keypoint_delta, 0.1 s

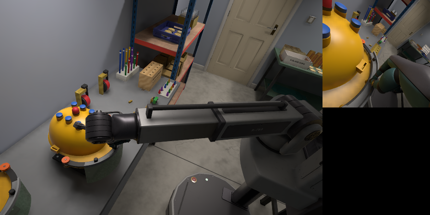R -74 584 425, -2 100 -3, 38 4 92, 0, tips 16 41 123, 17 54 120, 6 36 82, -8 30 73, -18 31 65. Base. Camera 782, 12 65 75, 98 -18 0

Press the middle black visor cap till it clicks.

R499509497500501500503500508t500511496i501494498m500499499r500500499l500501500 B500500500
